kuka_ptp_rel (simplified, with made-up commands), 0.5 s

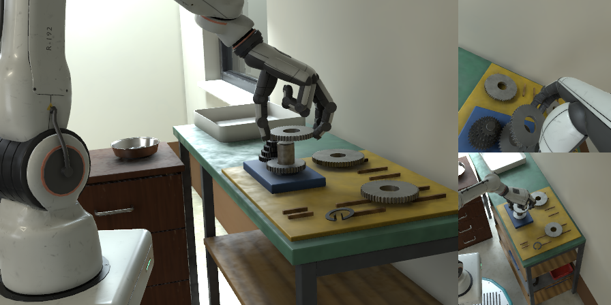R joints -53 3 114 -57 54 64, 460 380 122, 2 1 -100, 100 1 2, 84, tips 21 13 177, 34 119 178, 8 118 177, -14 61 80, -31 59 72. Torso joints 408. Camera 376 -821 399, -4 97 -26, 100 3 -5

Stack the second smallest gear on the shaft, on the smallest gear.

PTP_REL {A1 -1.02, A2 -0.84, A3 1.29, A4 -0.57, A5 0.33, A6 1.25}
GRIP(69.7)
